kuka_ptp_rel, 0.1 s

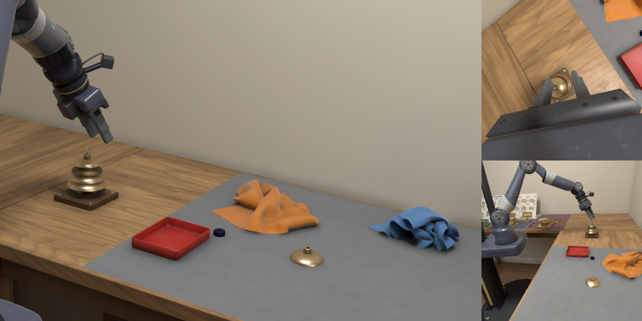R joints -11 43 70 -28 46 -123, 677 41 956, 45 -26 -86, -50 -87 0, 39. Torso joints 463. Base. Camera -688 -541 1403, 93 19 -31, 22 -97 8

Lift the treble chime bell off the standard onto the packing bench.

PTP_REL {A1 -0.58, A2 0.76, A3 1.12, A4 -1.83, A5 -2.75, A6 0.89}
